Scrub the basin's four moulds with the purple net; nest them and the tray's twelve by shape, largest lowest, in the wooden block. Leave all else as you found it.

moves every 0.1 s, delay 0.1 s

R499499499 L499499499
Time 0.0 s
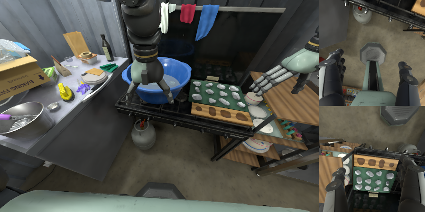C548 R613565331500600500400500505126t500425645i523574647m500574647r477574647e611487255 L491567318500600499600500494126t500576645i523426647m500426647r477426647e421485288 E503547

R499497499 L499498499
R499493499e499495502 L499494499e501495501
R499488499e500489502 L499489499e500489501
R499483499e500484502 L499483499e500484501
R499479498e499481502 L498479498e500481501
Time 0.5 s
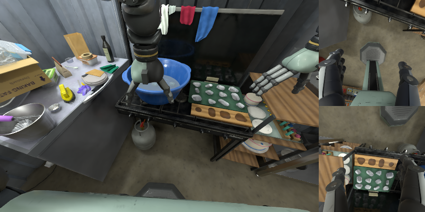C548 R613565331500600500400500505126t500425645i523574647m500574647r477574647e611488255 L491566318500600499600500494126t500576645i523426647m500426647r477426647e422486287 E503547

R499474499e497478502 L499475499e501478499
R499473499e496477502 L499474499e502477499
R499477499e498479502 L499477499e501479500
R498479499e499480502 L499479499e501480501
R498479499e499480502 L499480499e501480501
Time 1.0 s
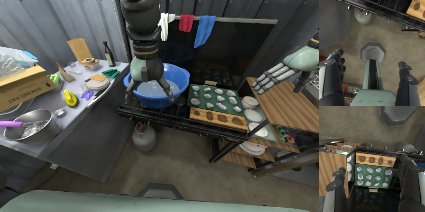C548 R613563332500600500400500505126t500425645i523574647m500574647r477574647e610487255 L491565318500600499600500494126t500576645i523426647m500426647r477426647e422484287 E503547

R499478499e499479502 L499479499e500480501
R499479498e500480502 L498479499e500480502
R499478498e500480502 L498479499e500480501
R499479499e500481503 L499480498e501480501
R499478499e499480503 L499479498e501480501
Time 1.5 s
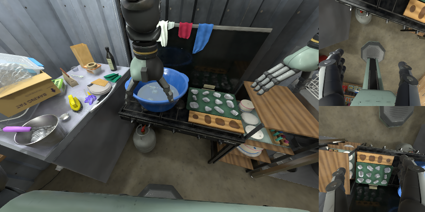C548 R613563331500600500400500505126t500425645i523574647m500574647r477574647e610487255 L491565318500600499600500494126t500576645i523426647m500426647r477426647e422484287 E503547

R499479499e499480502 L499479499e501480501
R498478499e499480502 L499479499e501480501
R498479499e499480502 L499479499e501480501
R499480498e500480502 L498480499e501481501
R499479498e500480502 L498480499e501480501
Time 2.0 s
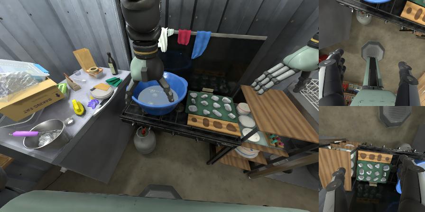C548 R613563331500600500400500505126t500425645i523574647m500574647r477574647e610487255 L491565318500600499600500494126t500576645i523426647m500426647r477426647e422484287 E503547

R499478499e499479503 L499479499e501480501
R499479499e499480503 L499480499e501480502
R498480499e500480503 L499480498e501480502
R498482499e502481503 L499483498e500481503
R499486499e502484503 L499487499e500484503
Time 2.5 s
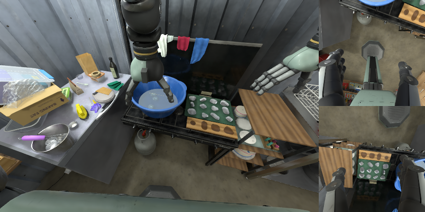C548 R613564331500600500400500505126t500425645i523574647m500574647r477574647e610487255 L491566318500600499600500494126t500576645i523426647m500426647r477426647e422485287 E503547

R499492499e501492502 L498493499e500492502
hold
L499498499
hold
R499498498
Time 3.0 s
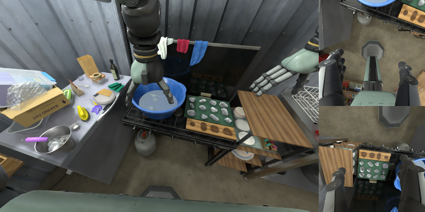C548 R613565331500600500400500505126t500425645i523574647m500574647r477574647e611488255 L491567318500600499600500494126t500576645i523426647m500426647r477426647e421485287 E503547

hold
hold
R500498498
R503498496
R508498493501500499500
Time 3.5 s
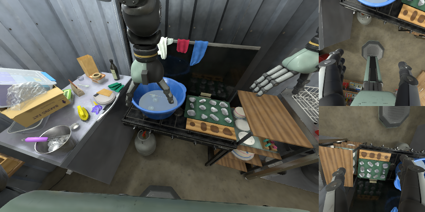C548 R614565331500600500400500505126t500425645i523574647m500574647r477574647e611487254 L491567318500600499600500494126t500576645i523426647m500426647r477426647e421485287 E503547

R512498491502499499500
R515497488
R518498486501499499500
R520499484502499499500
R522500481502499499500e508502482
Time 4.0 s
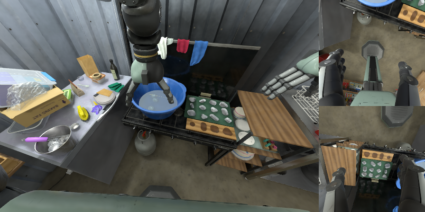C548 R622564326501600503400501503126t500425645i523574647m500574647r477574647e614488249 L491566318500600499600500494126t500576645i523426647m500426647r477426647e421485287 E503547

R524501479502498500500e508503480
R526503476502498500500e510506479
R526507474502497500500e512509477
R525510472502497500500
R523513471501496501500
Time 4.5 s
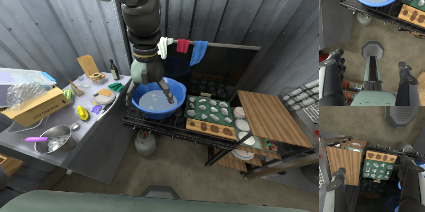C548 R636567314500600507400500499126t500425645i523574647m500574647r477574647e620491236 L491566318500600499600500494126t500576645i523426647m500426647r477426647e421485287 E503547

R521516471501495501500
R518520471502494501500
R515524471502492502500
R511528472501491503500e516524479
R506532475501490503500e517528481
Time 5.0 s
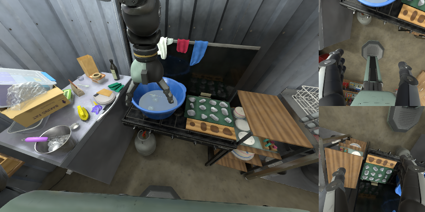C548 R648580298495599510401496485126t500425645i523574647m500574647r477574647e629503219 L491566318500600499600500494126t500576645i523426647m500426647r477426647e421485288 E503547

R501536478501488504500e516531483
R496538481501486504500e514531486
R491538485501485504500e514533489
R486539488502483504500e514535491
R482539492502482504500e513536495
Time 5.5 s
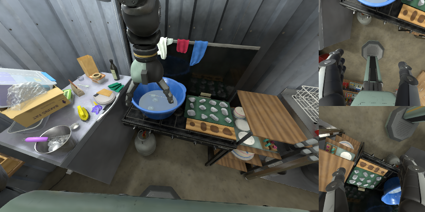C548 R645601289484598510409490460126t500425645i523574647m500574647r477574647e637521210 L491566318500600499600500494126t500576645i523426647m500426647r477426647e421485288 E503547

R477538495502480504500e512535500
R473535499503479503500e511535504
R470533503504477503500e510534507
R468531505504475503500e509532511
R467528507504475502500e508530514
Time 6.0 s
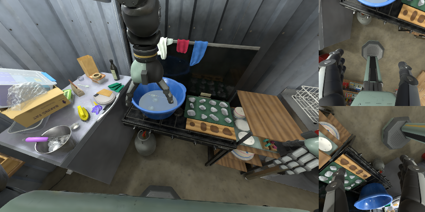C548 R633620289475596508431488429126t500425645i523574647m500574647r477574647e641536211 L491567318500600499600500494126t500576645i523426647m500426647r477426647e421485288 E503547

R466524509504475501500e507526518
R467520509505474500500e505522520
R467517509505473499500e504520523
R469513509505474499500e503516524
R471511509505474498500e502512525
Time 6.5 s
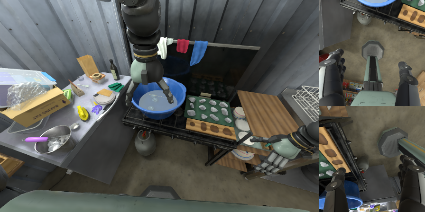C548 R615632294472596502473494404126t500425645i523574647m500574647r477574647e645549220 L491566318500600499600500494126t500576645i523426647m500426647r477426647e421485288 E503547

R474508508505474497500e501508525
R476506507505474497500e501506525
R479504507505476496500
R483503506504477496500
R486501505504477495500e499501521
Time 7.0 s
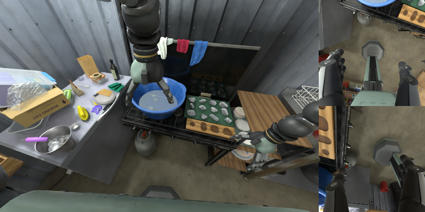C548 R603636299478598498521503402126t500425645i523574647m500574647r477574647e646554233 L491567318500600499600500494126t500576645i523426647m500426647r477426647e421485287 E503547

R489500504504479495500e498495520 Le501500502
R490499504504480495500e498493518
R492497504504480494500e498491519 Le501501501
R495497503503482494500e496490517
R497498502502485495500e496492513
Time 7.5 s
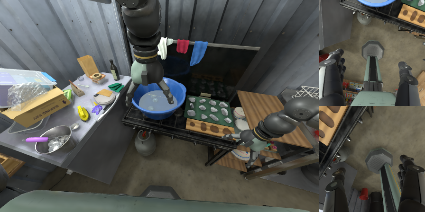C548 R598637302489599498559505419126t500425645i523574647m500574647r477574647e645552244 L491567318500600499600500494126t500576645i523426647m500426647r477426647e421485288 E503547

R498497502502487495500
R499496501501489495500
R499497500501490496500e498493509
R500498501501491496500
R500497501501493497500
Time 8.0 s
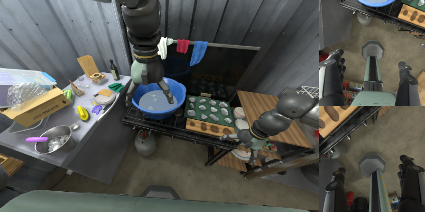C548 R598636303497600499574502432126t500425645i523574647m500574647r477574647e644549248 L491567318500600499600500494126t500576645i523426647m500426647r477426647e421485288 E503547

R499498500500496498500
R500498499500498499500
hold
hold
hold
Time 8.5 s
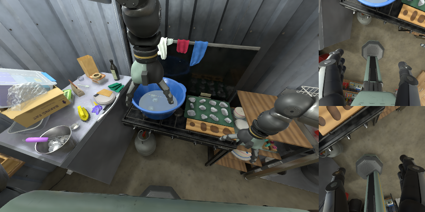C548 R599636303500600499577500437126t500425645i523574647m500574647r477574647e643548249 L491567318500600499600500494126t500576645i523426647m500426647r477426647e421485288 E503547

hold
R498499499
R497498499
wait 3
Li500498499r500498499
Li500490495r500490495
Li500486493r500486493
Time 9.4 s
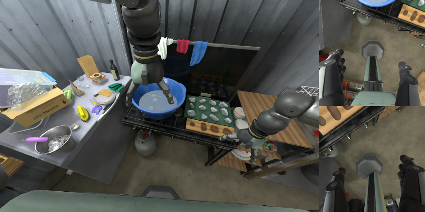C548 R598635303500600499577500437126t500425645i523574647m500574647r477574647e643548250 L491567318500600499600500494126t500576645i523426646m500426647r477426646e421485288 E503547

Li500480489r500480489
Li500485491r500485491
Li500487491r500487491
Li500492493r500492493
Li500494495r500494495
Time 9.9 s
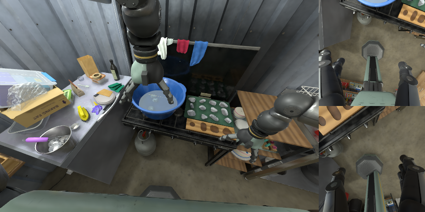C548 R598635303500600499577500437126t500425645i523574647m500574647r477574647e643548250 L491567318500600499600500494126t500576645i523403634m500426647r477403634e421485288 E503547

hold
R499499499501499499500t500503500i500496500m500496500r500496500 L493503502500490497500t500496500m500504500
R499499498t500507500i500493500m500493500r500493500 L485510506500473494500t500493500m500507500
Rt500510500i500491500m500491500r500491500 L479515510500461491500t500490500m500510500
Rt500510500i500490500m500490500r500490500 L476516512499456490500t500489500m500510500
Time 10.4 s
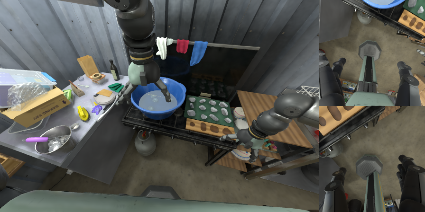C548 R598635303500600500578500437120t500430645i523568647m500568647r477568647e643548250 L488570320505600500598495520121t500570645i523397629m500432647r477397629e410492291 E503547

Rt500509500i500496500m500496500r500496500 L475517512499454489500t500491500m500510500e459528501
R500499499t500506499i500496499m500496499r500496499e499496501 L476517511500453489500t500492500m500510500e461527496
Rt500499499i500497499m500497499r500497499 L477517511500452490500t500494500m500511500e464526495
Rt500499500i500497500m500497500r500497500 L478517511499453490500t500494499m500511499e468525495
Rt500501500i500499500m500499500r500499500 L478517511499454489500t500494499m500511500e472523494
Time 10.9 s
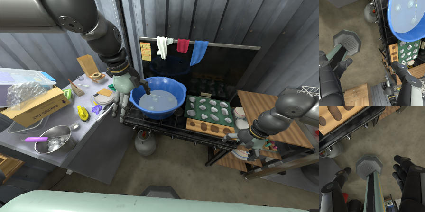C548 R599634303500600500578500437103t500438645i523559646m500559646r477559646e644546249 L476579327521597511545481587092t500558646i523397629m500448647r477397629e390505289 E503547

Rt500504501i500497501m500497501r500497501 L477517512500453489500t500493499m500511500e475521493
Rt500501500i500499500m500499500r500499500 L477517511500453490500t500492500m500511500e481518494
Rt500502500i500499500m500499500r500499500 L478517511499453490500t500491500m500512500e486516496
Ri500501500m500501500r500501500 L478517511499452489500t500491500m500512500e490514498
L478517511500452490500t500491500m500505500e494511501
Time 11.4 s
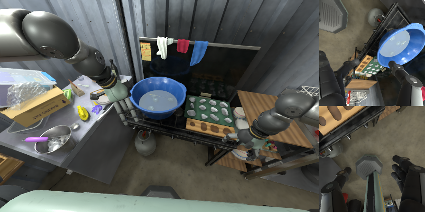C548 R599635303500600500578500437100t500440646i523557647m500557647r477557647e644546249 L466587334522594528467481592068t500549645i523397629m500463647r477397629e381514286 E503547

L478517511500453490500t500491500m500505500e498508504
L479517512500453490500t500491500e502505507
L480516512500455490500t500490500e505504509
L481515510499458490500t500499500m500503500e507501508
L486510507500470493500t500492498i500502502m500515496r500502502e507496506
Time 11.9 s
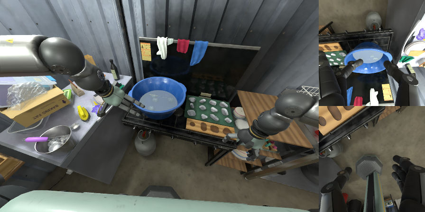C548 R599635303500600500578500437099t500441645i523558647m500558647r477558647e644546249 L454597341508591541406494532048t500537645i523397629m500471647r477397629e380518288 E503547

L494504502500486497500t500498500i500501500m500500499r500501500
L499500499t500495500m500496501
Li500498498r500498498
Li500498498r500498498
Lm500499500
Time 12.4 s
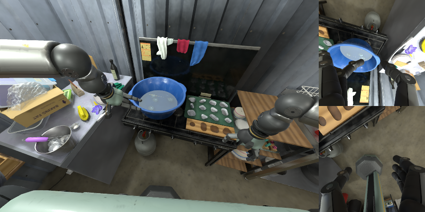C548 R599635303500600500578500437099t500441645i523558647m500558647r477558647e644546249 L451600343502591542400500505040t500531645i523401632m500473647r477401632e382517290 E503547

Lt500499500
L499499498
Li500497498r500497498
hold
Li500496496r500496496
L499499499
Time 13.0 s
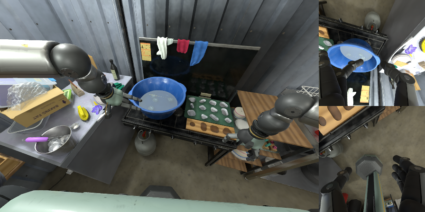C548 R599635303500600500578500437099t500441645i523558647m500558647r477558647e644546249 L451600343503591542400500506040t500530645i523400631m500472647r477400631e382517289 E503547

E498501
E489506
E479512
E478513
hold
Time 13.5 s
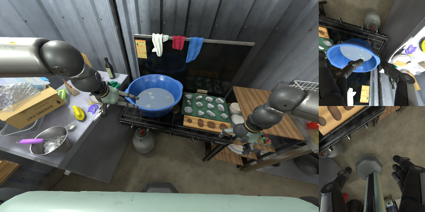C550 R594634309500600500582500442099t500441645i523558647m500558647r477558647e642545259 L443599340500591542400500499040t500530645i523398629m500472647r477398629e378516282 E499549

hold
hold
hold
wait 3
B502498502
B507494507
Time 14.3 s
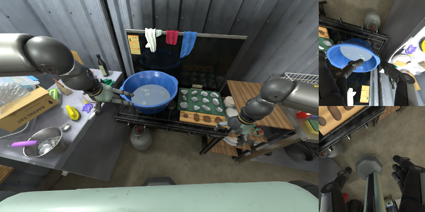C551 R592634312500600500583500444099t500441645i523558647m500558647r477558647e641545263 L441599339499591542400500497040t500530645i523397629m500472647r477398629e377516279 E498550

B516487514
B524479521
B532472528
B538468533
B544464538
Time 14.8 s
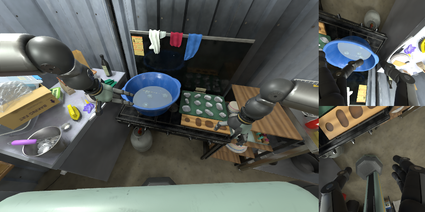C550 R592634313501600500583500444099t500441645i523558647m500558647r477558647e643545268 L441599339499591542400500497040t500530645i523397629m500472647r477398629e378516281 E498550

B548461541
B551458544
B552458545
B553457546
B550459544
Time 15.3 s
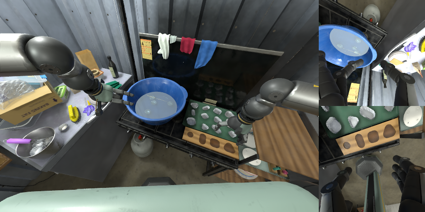C551 R592634312500600500583500444099t500441645i523558647m500558647r477558647e641545263 L441599339499591542400500497040t500530645i523397629m500472647r477397629e377516280 E498550

B547461542
B542465537
B537470532
B530475527
B522481520
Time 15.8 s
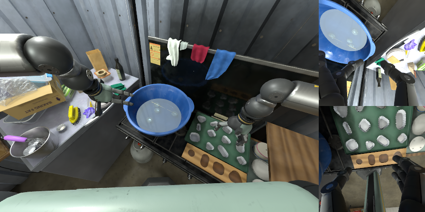C551 R591634311500600500583500444099t500441645i523558647m500558647r477558647e640545262 L440599338499591542400500497040t500530645i523397629m500472647r477397629e376516278 E498550

B514488513
B506495506
hold
hold
hold
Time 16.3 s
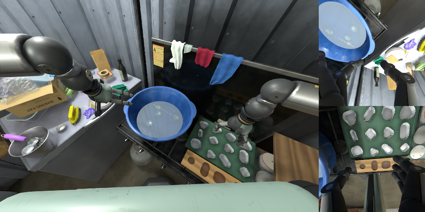C551 R591634311500600500583500444099t500441645i523558647m500558647r477558647e641545262 L440599338499591542400500497040t500530645i523397629m500472647r477397629e376516278 E498550

hold
hold
hold
hold
hold
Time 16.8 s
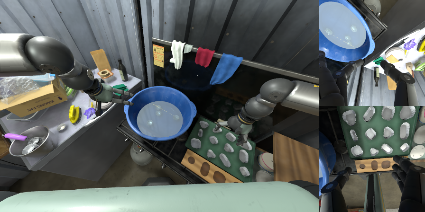C551 R592634312500600500583500444099t500441645i523558647m500558647r477558647e641545262 L441599339499591542400500497040t500530645i523397629m500472647r477397629e377516279 E498550

hold
L488504498
L475510499501499500500
L462515498502499500500
L454518497502499500500
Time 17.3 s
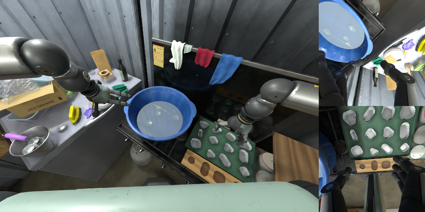C551 R592634312500600500583500444099t500441645i523558647m500558647r477558647e641545262 L434602339498590543400500496040t500530645i523397629m500472647r477397629e370522273 E498550

L450520496502498500500
L451519496e476530463
L451520496502499501500e480529461
L452519498502498501500
L451519497502498501500
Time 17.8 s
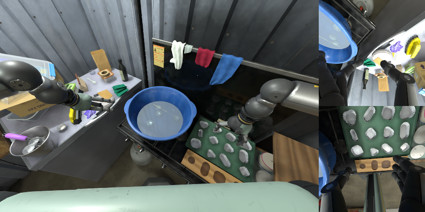C551 R592634312500600500583500444099t500441645i523558647m500558647r477558647e642545263 L408613338497589546400500494040t500530645i523397629m500472647r477397629e357540252 E498550

L451519497502499500500
L451521497502499500500
L453522499502498501500
L458526505502498501500
L464532511
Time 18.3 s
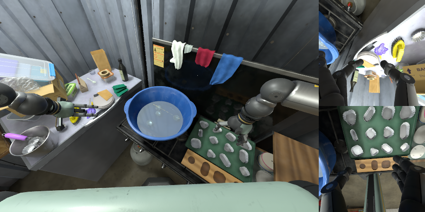C551 R592634312500600500583500444099t500441645i523558647m500558647r477558647e642545263 L382624338496587549400500491040t500530645i523397629m500472647r477397629e354553236 E498550

L475536518
L485537523501500501500
Re500500502 L494530521e503497527
L499521515501500500500
L502511507
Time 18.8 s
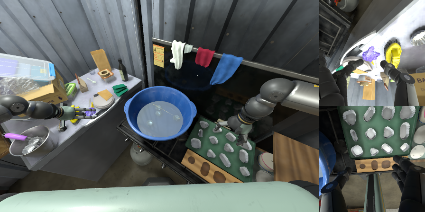C551 R592634312501600500583500444099t500441645i523558647m500558647r477558647e642545263 L372641347495587549400500490040t500530645i523397629m500472647r477397629e355552244 E498550

hold
hold
hold
hold
hold
